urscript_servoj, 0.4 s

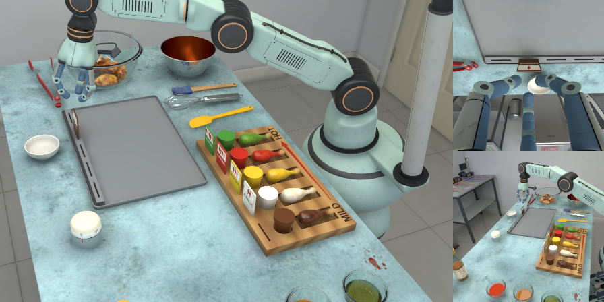R joints 20 49 28 7 85 -79, 649 -218 138, 17 1 -99, 50 86 9, 26, tips 0 -21 147, 18 10 147, -18 10 147. Torso joints 216. Base. Camera 822 978 871, -36 -71 -61, -91 41 7
servoj([0.3550, 0.8504, 0.4851, 0.1274, 1.4866, -1.3802])
rq_move(208)
set_thumb([0.000, -0.021, 0.147])
set_index([0.018, 0.010, 0.147])
set_middle([-0.018, 0.010, 0.147])
set_torso([0.216])
set_base([0.000, 0.000, 0.0000])

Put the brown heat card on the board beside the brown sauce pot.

servoj([0.3499, 0.8397, 0.5655, 0.1272, 1.4138, -1.3844])
set_middle([-0.019, 0.010, 0.147])
